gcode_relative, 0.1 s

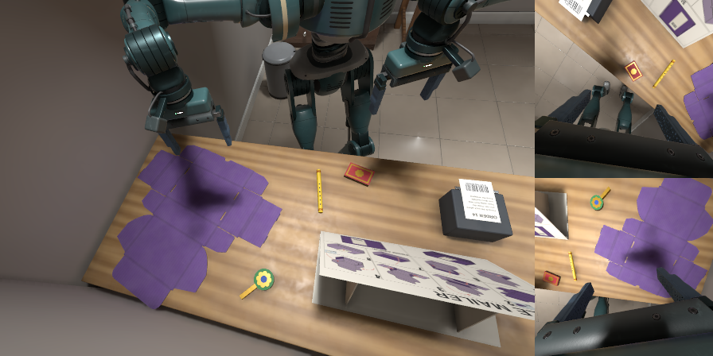R 386 -485 303, 15 0 -99, -14 -99 -2, 110. L 415 -36 295, 0 0 -100, 0 -100 0, 110. Base. Camera 750 -366 726, -48 0 -88, 24 96 -13

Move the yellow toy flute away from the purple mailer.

T1 G91 G1 X8.5 Y-15.4 Z-12.5 A0.3 B-2.1 C-2.7 S110.0
